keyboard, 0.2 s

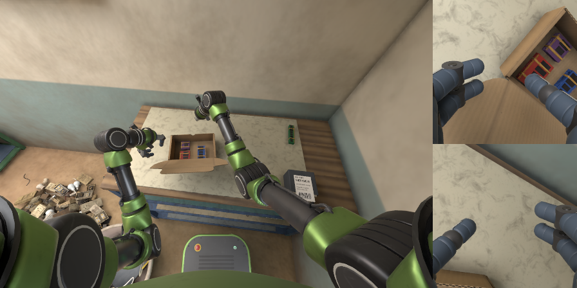R -45 658 637, 11 77 63, 86 -39 32, 57, tips 0 -37 145, 12 37 146, -12 37 146. L -270 628 398, -1 97 26, 77 -16 62, 40, tips 0 29 145, 12 -28 147, -12 -28 147. Base. Head 0 56. Camera 1670, 0 83 56, 100 0 0

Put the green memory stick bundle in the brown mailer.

R> d45 r11 w31 i6 q8 l10
